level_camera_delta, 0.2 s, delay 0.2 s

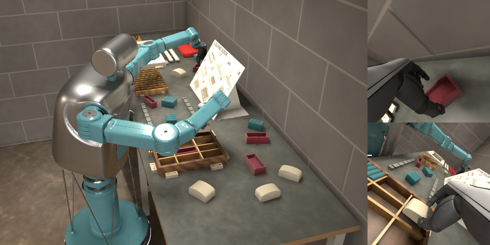R 64 883 1446, -13 99 12, -25 -14 96, 16, tips 15 25 124, 16 68 126, 6 45 64. L 96 907 2225, 0 100 -2, -45 -2 -89, 45, tips 15 -5 125, 15 -88 126, 6 -44 74. Base. Camera 978, -1 52 86, 100 2 0

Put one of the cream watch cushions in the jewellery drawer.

R500500500500500500485t501511498i501489498m500500500 L506500504502499500499t500500500i500500500m500499499
